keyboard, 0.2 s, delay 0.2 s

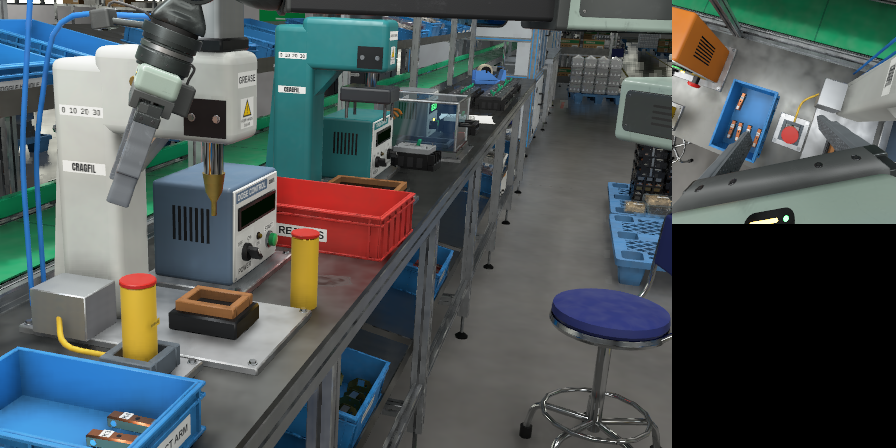R -248 210 895, -33 94 -9, -25 0 97, 110. Camera 460, 1 27 96, 100 -4 0

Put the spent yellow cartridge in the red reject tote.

> f16
